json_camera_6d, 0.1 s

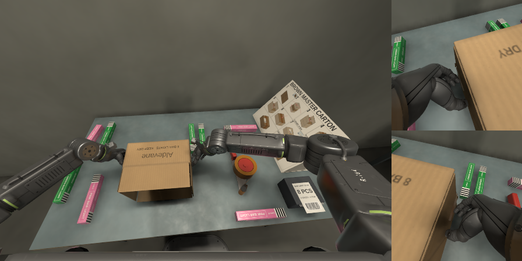R -10 136 655, -47 81 36, 3 -39 92, 40, tips 13 13 104, 18 66 105, 4 65 105, -10 66 102, -23 68 91. L -289 150 642, 52 76 40, 15 38 -91, 40, tips 12 -13 105, 18 -65 106, 3 -66 105, -10 -67 102, -23 -68 92. Base. Head 0 50. Camera 705, 0 -64 -77
{"right": {"position": [-0.010, 0.136, 0.655], "rotation": [-0.882, -0.443, -0.161, 0.028, -0.390, 0.920], "gripper": 0.040, "thumb": [0.013, 0.013, 0.104], "index": [0.018, 0.066, 0.105], "middle": [0.004, 0.065, 0.105], "ring": [-0.010, 0.066, 0.102], "little": [-0.023, 0.068, 0.091]}, "left": {"position": [-0.289, 0.150, 0.642], "rotation": [0.845, -0.528, -0.086, 0.146, 0.382, -0.913], "gripper": 0.040, "thumb": [0.012, -0.013, 0.105], "index": [0.018, -0.065, 0.106], "middle": [0.003, -0.066, 0.105], "ring": [-0.010, -0.067, 0.102], "little": [-0.023, -0.068, 0.092]}, "base": [0.000, 0.000, 0.000], "head": [-0.001, 0.871]}

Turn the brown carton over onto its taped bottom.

{"right": {"position": [-0.014, 0.147, 0.666], "rotation": [-0.878, -0.455, -0.145, 0.021, -0.339, 0.940], "gripper": 0.040, "thumb": [0.016, 0.012, 0.104], "index": [0.021, 0.064, 0.105], "middle": [0.004, 0.065, 0.105], "ring": [-0.010, 0.066, 0.102], "little": [-0.023, 0.068, 0.091]}, "left": {"position": [-0.285, 0.161, 0.655], "rotation": [0.841, -0.538, -0.059, 0.145, 0.329, -0.933], "gripper": 0.042, "thumb": [0.021, -0.012, 0.105], "index": [0.019, -0.067, 0.106], "middle": [0.003, -0.066, 0.105], "ring": [-0.010, -0.066, 0.102], "little": [-0.023, -0.067, 0.092]}, "base": [0.000, 0.000, 0.000], "head": [-0.001, 0.871]}
